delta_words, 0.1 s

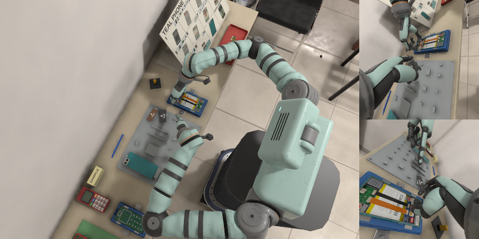R -9 1221 467, -3 100 -3, -70 -4 -72, 6, tips 15 27 91, 15 53 91, 5 37 63. L 12 1190 306, 3 100 -9, 43 -10 -90, 0, tips 26 -68 76, 22 -117 86, 5 -34 53. Base. Camera 1257, 0 96 29, 100 0 0

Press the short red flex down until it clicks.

R left 1 up 1 ccw 9 close 1t500500500i500500500m500500499 L right 15 down 12 away 35 cw 5 tipright 1t500500500i500498498m500501501 B500500500
